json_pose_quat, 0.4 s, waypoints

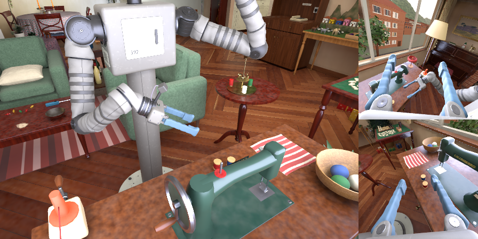R 482 12 953, 33 82 -47, 93 -36 4, 74. L 404 137 1365, 59 -80 -13, -79 -60 10, 124. Camera 1018 -325 1386, -74 40 -55, 48 88 -1
{"right": {"position": [0.482, 0.012, 0.953], "rotation": [0.277, -0.701, -0.494, -0.434], "gripper": 0.074}, "left": {"position": [0.404, 0.137, 1.365], "rotation": [0.329, 0.687, -0.303, 0.573], "gripper": 0.124}}

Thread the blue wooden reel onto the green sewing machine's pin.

{"right": {"position": [0.541, 0.109, 0.830], "rotation": [0.233, -0.766, -0.448, -0.399], "gripper": 0.071}, "left": {"rotation": [0.329, 0.686, -0.304, 0.573]}}
